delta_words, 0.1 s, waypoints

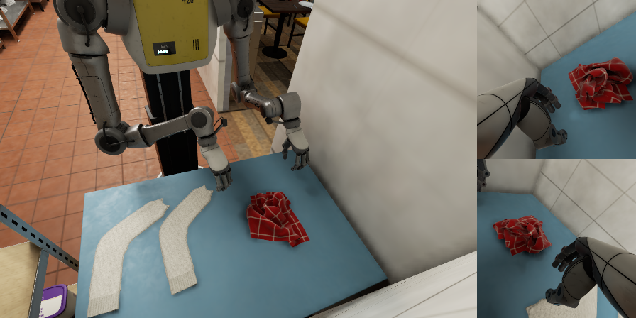R -2 671 490, 0 100 0, 54 0 -84, 45, tips 14 22 134, 25 83 135, 6 83 135, -11 84 131. L 275 672 597, 0 100 0, -54 0 84, 44, tips 14 -22 134, 25 -83 135, 6 -82 135, -11 -85 131. Base. Camera 1642, 7 75 66, 100 -10 0

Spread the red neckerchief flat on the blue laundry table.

R right 25 down 4 away 14 tipaway 0 open 5t499496501i500501500m500502500r500500500 L down 1 away 1 tipaway 0 open 6t499505500i500499500m500499501r500500500 B500499500
